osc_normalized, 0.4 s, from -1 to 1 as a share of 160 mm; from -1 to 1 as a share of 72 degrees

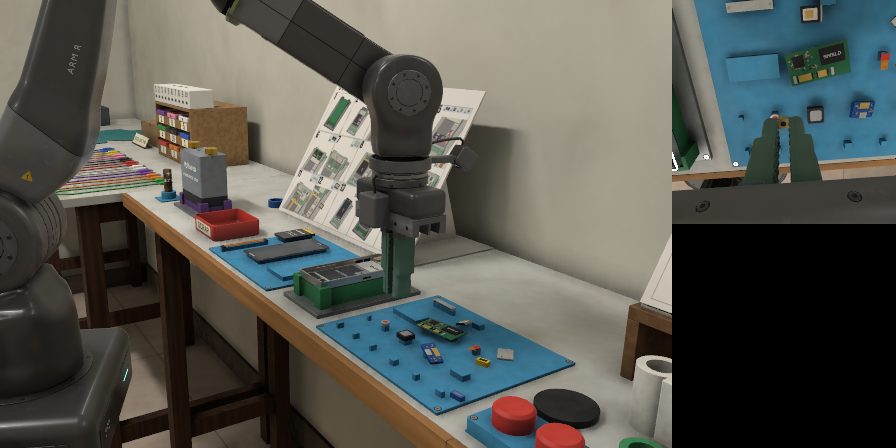R 514 -78 60, 0 -1 -100, 39 -92 1, 8. Camera 340 -779 333, 14 95 -27, 99 -14 0

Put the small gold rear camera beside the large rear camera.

[0.053, 0.640, 0.030, 0.000, 0.000, 0.000, 0.87]
